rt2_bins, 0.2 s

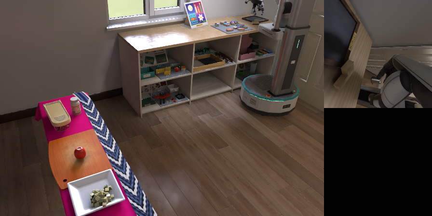R 543 -69 142, -66 27 -70, -38 -93 0, 33, tips 21 29 177, 22 104 178, 9 62 106, -14 57 94, -30 55 84. Base. Camera -2289 2138 1005, 79 -28 -54, -33 -94 1

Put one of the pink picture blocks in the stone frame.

0 129 127 128 128 128 128 193 128 128 128 128 128 128 128 128 128 128 128 128 128 128 128 148 92 140
